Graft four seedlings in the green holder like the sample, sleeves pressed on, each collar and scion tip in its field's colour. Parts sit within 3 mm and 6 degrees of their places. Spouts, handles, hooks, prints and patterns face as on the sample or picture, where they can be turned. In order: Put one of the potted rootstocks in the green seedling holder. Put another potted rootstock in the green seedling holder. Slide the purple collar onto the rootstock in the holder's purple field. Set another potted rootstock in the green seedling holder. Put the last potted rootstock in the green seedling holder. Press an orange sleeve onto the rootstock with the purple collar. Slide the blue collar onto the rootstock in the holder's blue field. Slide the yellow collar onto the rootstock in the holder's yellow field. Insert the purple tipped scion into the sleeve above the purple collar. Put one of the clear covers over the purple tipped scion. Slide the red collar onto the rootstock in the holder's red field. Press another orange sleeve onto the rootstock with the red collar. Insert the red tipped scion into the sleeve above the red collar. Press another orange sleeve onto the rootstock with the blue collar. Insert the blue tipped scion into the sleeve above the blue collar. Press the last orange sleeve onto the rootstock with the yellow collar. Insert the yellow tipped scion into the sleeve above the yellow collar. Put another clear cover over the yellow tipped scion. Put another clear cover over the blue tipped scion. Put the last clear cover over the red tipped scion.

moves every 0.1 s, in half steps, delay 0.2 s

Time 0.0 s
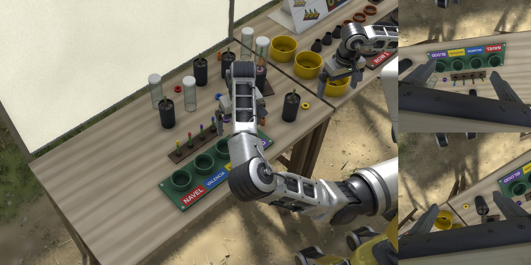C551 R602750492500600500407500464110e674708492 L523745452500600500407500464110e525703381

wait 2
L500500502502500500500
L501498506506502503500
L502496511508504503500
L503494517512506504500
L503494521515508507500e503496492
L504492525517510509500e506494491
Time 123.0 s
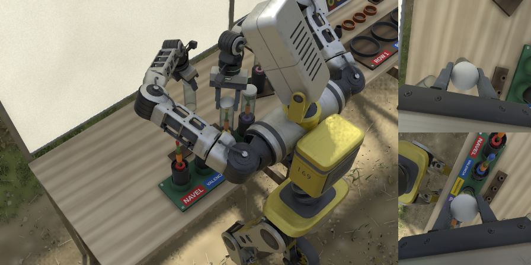C551 R516755479496596471401500515046e571700544 L485786537522596519566500425046e462720456

R500512500
R500506500
hold
hold
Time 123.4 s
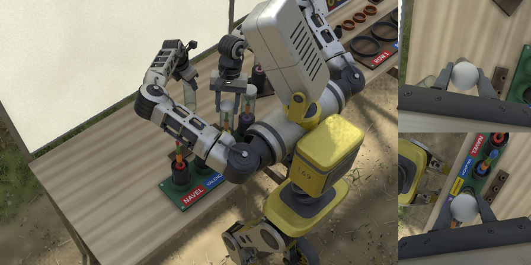C551 R516758479496596471401500515046e570702544 L485786537522596520566500425046e462720456

R500500500500500500518 L498488500
L498476498
L499464492
L499456480
L496442463
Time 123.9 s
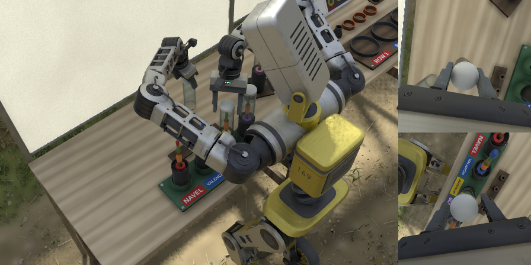C551 R516758479496596471401500515064e570702544 L484781536522596520566500425046e462718455

R500500500 L494432448e484460449
L494426438e485454441
L495424434
L495424432
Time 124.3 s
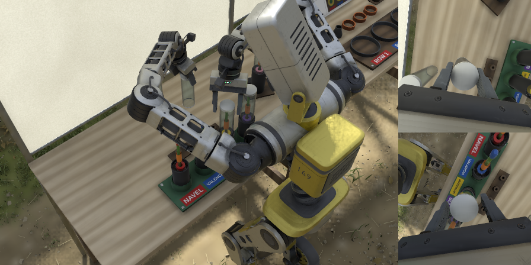C551 R516758479496596471401500515064e570701544 L483767526522595520566500425046e459710444

R500498500 L497424431
R500488500 L497426429
R500474500 L500426427
R500462500500502500500 L500428427
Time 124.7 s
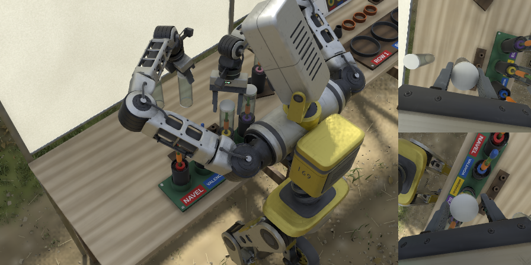C551 R516757479496596471401500515064e570701544 L483751511522595520566500425046e456704429

R498454502 L502430425e504478436
R490460513498508500500 L504430424
R480470525496516501500 L507432422
R462476545494526501500 L511436423
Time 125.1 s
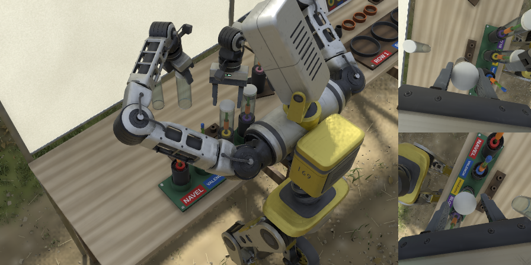C551 R515748480495596471402500518064e572698543 L483736495522595520566500425046e457699415

R450478561493530503500 L517440422
R440482569493534503500e509504506 L527448419
R438490571493534503500e503504505 L535460423e513498447
R436498569493536505500 L544478432e511498455
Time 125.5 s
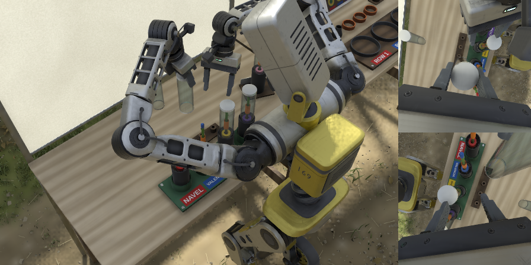C551 R505744491487594468408500538064e574699545 L487723478522595520566501425046e458699402

R437508565493536505503 L547496447e508502465
R435516562493536505500 L540506464
R436522558495536505503 L528506480
R438526555495534505500 L511504492
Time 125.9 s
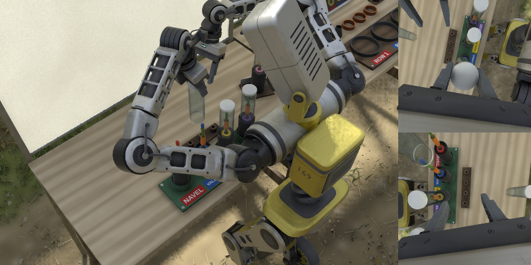C551 R489745507474591468423500564068e573702546 L497721465522596520566500425046e460699394

R439530553495534505500 L505502497
R439536551497536508500
R442540547497536508500
R442542545497536508500
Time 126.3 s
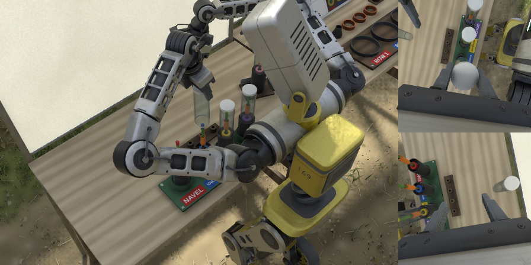C551 R478751517464589473440500580068e568707545 L498721465522596520566500425046e460700394

R442544543497536508500
R442546543497536508500
R442546543499534508500
R442546543499536508500e467520480
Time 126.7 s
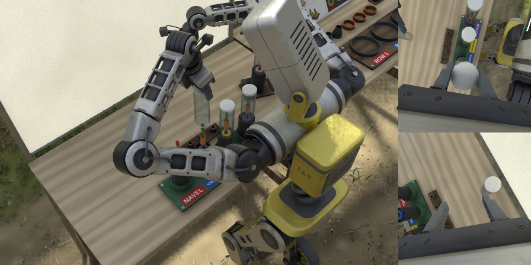C551 R465761527454587481463500593068e563712544 L498721465522596520566500425046e460700394

R444546544499536508500e463520478
R449540538499532508500
R456534533501526506500
R470524523501520504500
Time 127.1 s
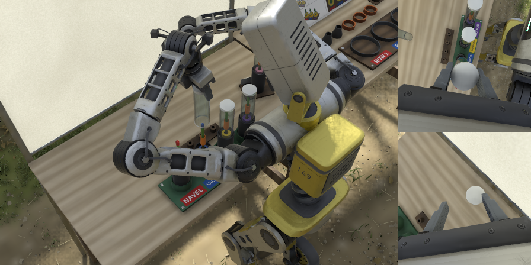C551 R453770536446584493488500599068e555717540 L498721465522596520566500425046e460699394

R479514515500512502500
R490508509500506502500
hold
hold
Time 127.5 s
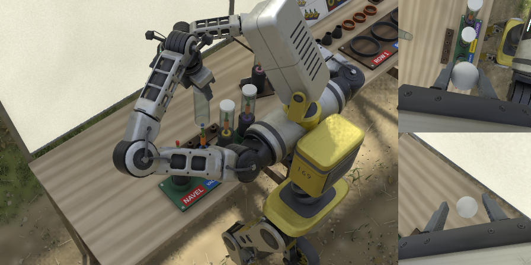C551 R448774539444583499498500600068e551721537 L498721465522596519566500425046e460699394

hold
R500518500 L500512500
R500538498 L500530500
R500546498 L500552500
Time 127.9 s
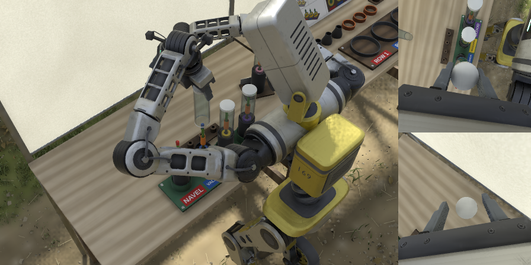C551 R448776540443582499498500600068e551721537 L498722465522596520566500425046e460700394

R500540500 L500568500
R500528500 L500584500
R500518500500500500475 L500592500e490534484
L500588500e492530487
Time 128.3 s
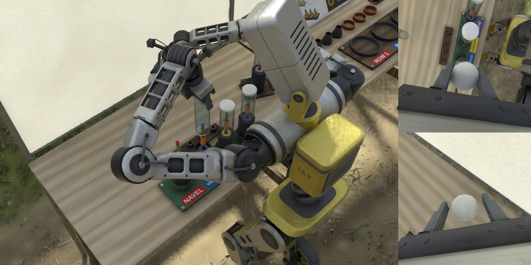C551 R448784539443582499498500600068e550725537 L498736465522596519566500425046e457706392

L500574500e493526491
L500556500
L500540498
L500526498
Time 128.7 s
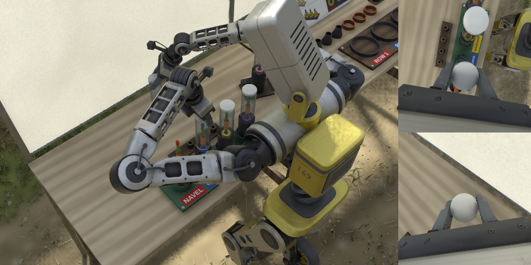C551 R448785539443582499498500600046e550726537 L498753465522596519566500425046e456712389

L500518500
L500514500
L500512500
L500508500
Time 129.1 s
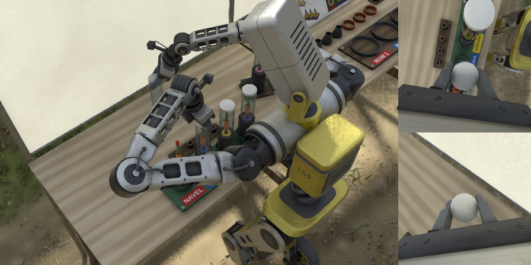C551 R448785539443582499498500600046e550726537 L498757465522596519566500425046e455714389

hold
hold
R500488500 L500500500500500500518
R500476498
R504464488500496500500
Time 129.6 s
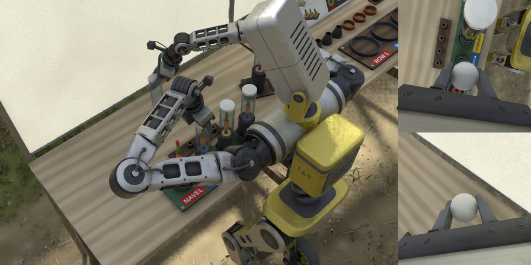C551 R448785539443582499498500600046e550725537 L498758465522596519566500425046e455714389

R508460475500490500500 L500498500
R515450458500484500500 L500486500
R520440442500478500500 L500472500
R524434429500476500500 L500462500
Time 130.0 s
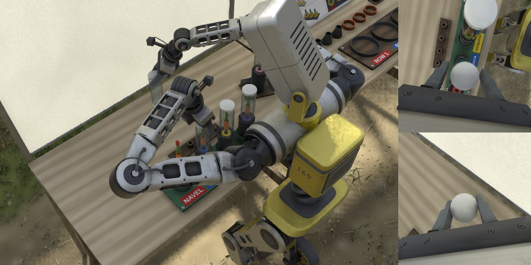C551 R450777536443582496493500600046e553720538 L498758465522596519566500425064e455714389

R525432423500474498500 L498460500
R527432419500472498500 L486468498
R527432421500472500500 L471478493500502500500
R527434419498474500500e512462490 L445484487
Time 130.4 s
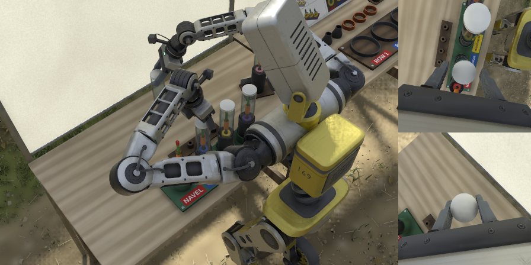C551 R455763520446583486475500597046e556711538 L498750465522596519566500425064e456712389

R528436417498474500500 L424488483500500500504
R528436415500472500500 L406494479
R528436417500470500500 L398502477500500500511
R528436417500472500500 L396514479e506528473
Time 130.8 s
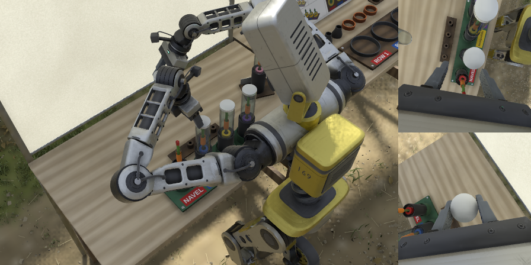C551 R461748503449582475456500590046e558703536 L484747462523595520565500424068e456718383

R528438417500472500500 L396524479498500502506e505520481
R528438415500472500500 L400538482
R528440415498472498500 L403552484
R526442413498472498500 L409562487
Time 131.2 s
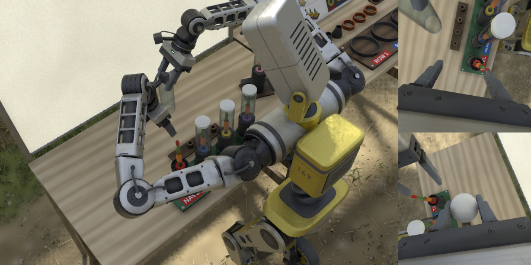C551 R467735485455583466438499579046e557698531 L462750457523595519565500424085e457724379

R525446411500472500500 L413562488
R521454406500472500500 L417554488
R520464404500472500500 L425540490
R515482409500476500500 L444528493
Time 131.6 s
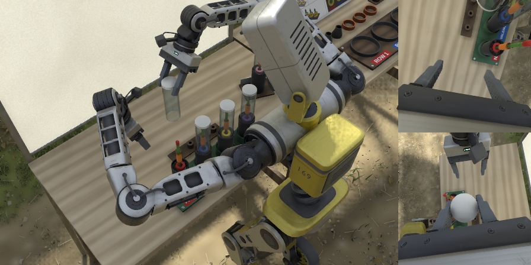C551 R473722466464583457423500564046e553695522 L443763454523596519565499424085e457727379

R513496421498482500500 L464516496
R507504442498486502500 L484508499
R504508464500492502500
R501506484500496500500 L500500502
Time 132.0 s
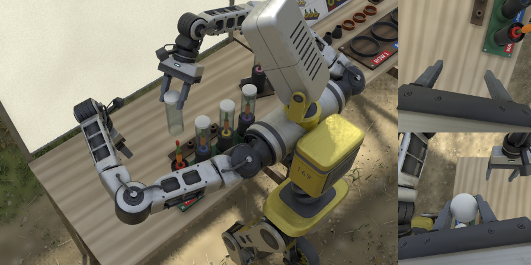C551 R476719448472583451414500551046e549694513 L432768452523596519565499424085e456727380

hold
hold
hold
R502514500
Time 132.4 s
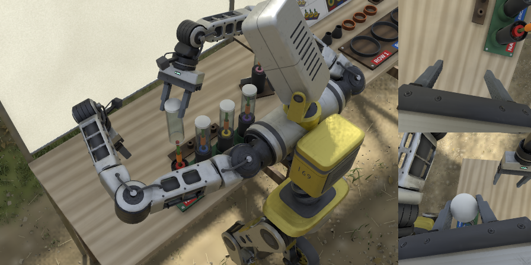C551 R476720444473583451412500548046e548695512 L432768452522596519565500424085e456727381

R502530500
R502552502e501512518 L500500500
R500570502e500516522
R500584500
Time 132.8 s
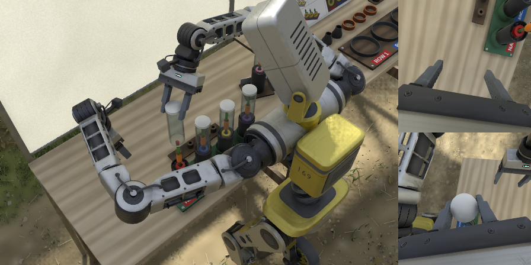C551 R477724444473583451412500548046e548696514 L432768452522596519565500424085e456727381

R500592500
R500588502
R502576502
R502558500
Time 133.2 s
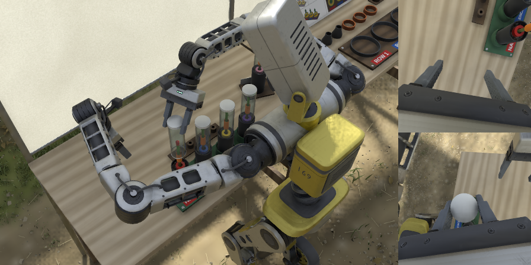C551 R477743445473583451412500548046e546702519 L432768452522596519565500424085e456727381

R500540498
R500526500
R500520500
R500516500
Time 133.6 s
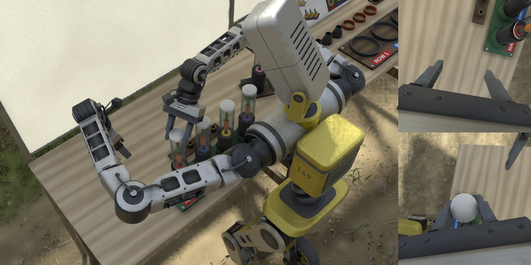C551 R477754445473583451412500548046e545706520 L432768452522596519565500424085e456727381

R500512500
R500506500
R500502500
hold
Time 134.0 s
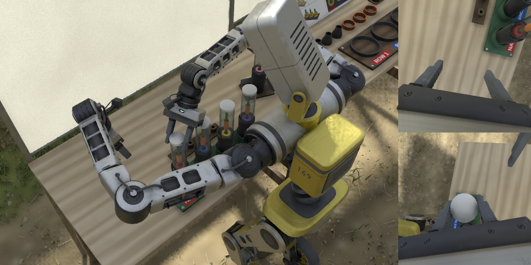C551 R477757445473583451412500548046e545707520 L432768452522596519565500424085e456727381

hold
R500500500500500500518
hold
hold
hold
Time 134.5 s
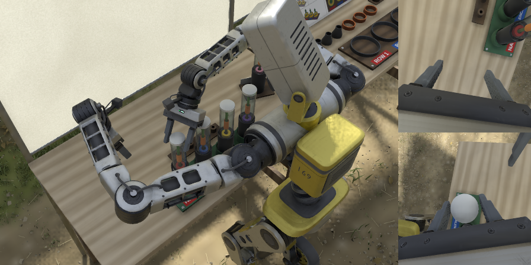C551 R477758445473583451412500548064e545707520 L432768452522596519565500424085e456727381

R500494500
R500482500
R500468500
R500458500
R499458506
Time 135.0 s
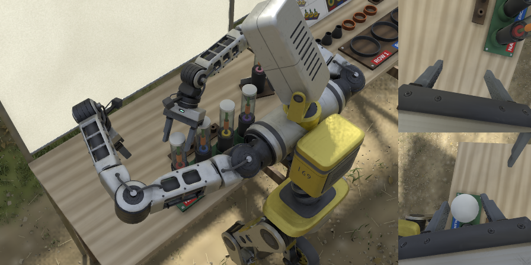C551 R477755445473583451412500548064e545706520 L432768452522596519565500424085e456727381

R495462519
R494464538498502500500
R489460557496502501500
R486456571496500501517
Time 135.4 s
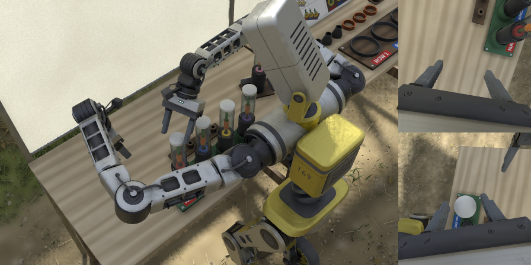C551 R476746447473583451412500548064e547704521 L432768452522596519565500424085e456727381

R483454576498500502500
R484460570498500502521
R487470557
R487478544
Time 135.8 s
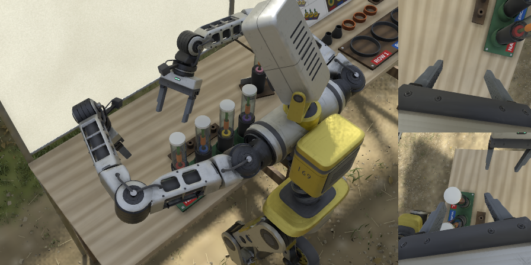C551 R473737462471581449413500549085e550705527 L432768452522596519565500424085e456727381

R488484537504500499500
R484486538505500497500
R474482544504500499500
R472484546502500498500
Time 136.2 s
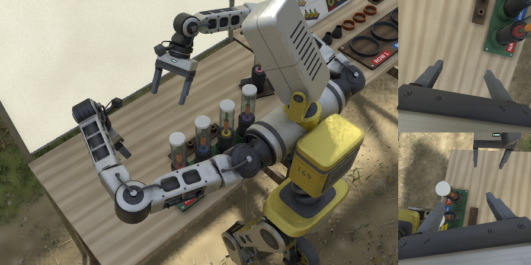C551 R470732472472582450413500549085e550705527 L432768452522596519565500424085e456727381

R478488535
R487494520
R493498507
hold
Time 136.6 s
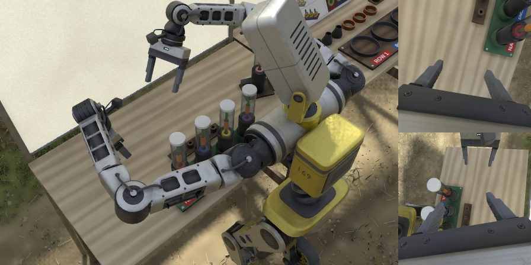C551 R465729480473582450413501549085e547705523 L432768452522596519565500424085e456727381

hold
hold
hold
hold
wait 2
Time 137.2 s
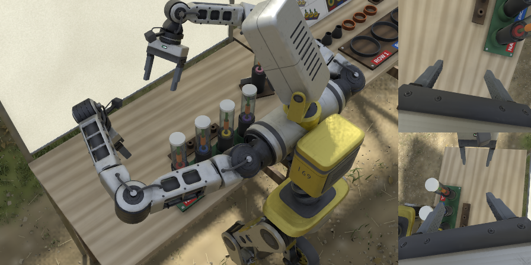C551 R465729481473583451413500549085e547705523 L432768452522596519565500424085e456727381

hold
R500500500500498500500
hold
hold
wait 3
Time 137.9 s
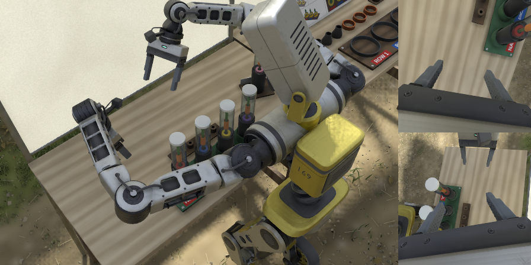C551 R465729481473583450412500548085e547705523 L432768452522596519565500424085e456727381

hold
hold
hold
hold
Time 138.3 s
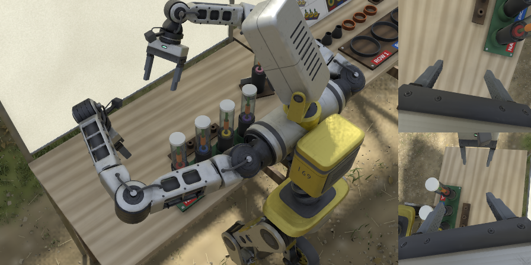C551 R465729481473583450412500548085e547705523 L432768452522596519565500424085e456727381

done
